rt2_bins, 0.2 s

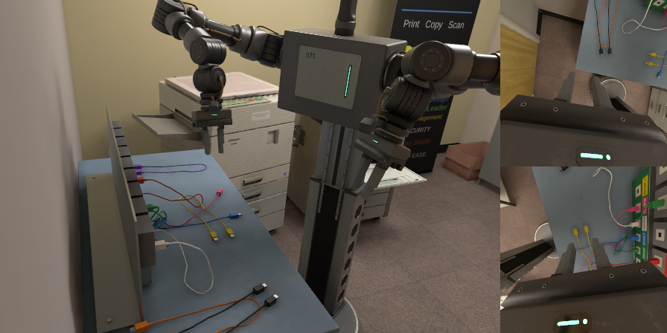R 472 -161 313, 12 23 -96, 88 -47 0, 32. L 529 322 390, 30 -17 -94, -50 -87 0, 32. Base. Camera 1292 590 789, -72 -54 -43, -62 78 6

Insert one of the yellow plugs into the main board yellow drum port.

0 128 128 102 139 122 128 181 128 128 128 128 128 128 181 128 128 128
